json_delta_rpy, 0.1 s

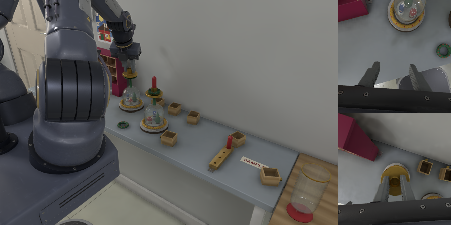R 546 127 176, 34 16 -93, 41 -91 0, 21. L 407 202 93, 31 -11 -95, -34 -94 0, 59. Base. Camera -190 -594 556, 71 50 -50, 59 -81 3

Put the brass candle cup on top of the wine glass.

{"right": {"position": {"x": -0.6, "y": -0.4, "z": -3.0}, "grip": 0.16}}
